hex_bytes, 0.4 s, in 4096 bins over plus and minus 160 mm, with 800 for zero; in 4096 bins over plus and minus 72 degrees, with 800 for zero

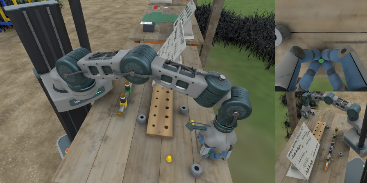R 262 567 305, 0 100 0, 82 0 57, 9, tips 0 -14 157, 14 0 157, 0 15 158, -15 0 157. Base. Camera 588, -1 65 76, 100 2 0

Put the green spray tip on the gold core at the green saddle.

86B7F36FB800800800FFF8008008007F38007F68007F27F88148007F6800800800
